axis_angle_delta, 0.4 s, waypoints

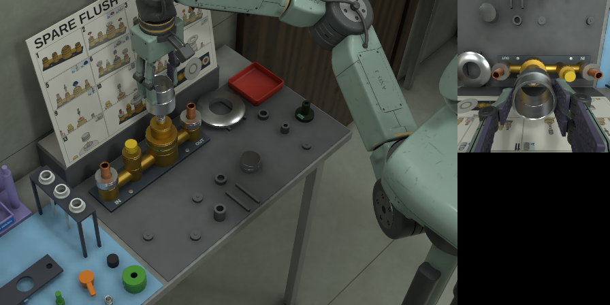R 716 158 221, 0 0 -100, -3 100 0, 51. Camera -95 815 1246, 45 -47 -76, -70 -72 4

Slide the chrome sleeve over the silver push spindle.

position: 0.3 -0.1 -2.8; rotation: -0.25 -0.95 -0.17 0.3; gripper: 4.7
